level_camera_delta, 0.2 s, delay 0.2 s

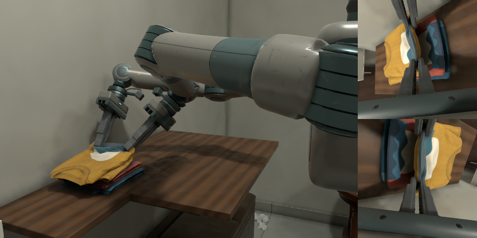R -265 308 1075, -26 82 -51, -32 -57 -76, 8. L -160 308 1036, -70 68 -22, 32 57 76, 6. Base. Camera 403, 0 21 98, 100 1 0

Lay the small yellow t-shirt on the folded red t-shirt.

R503510507497500501498 L504510507498500501499 B500500500
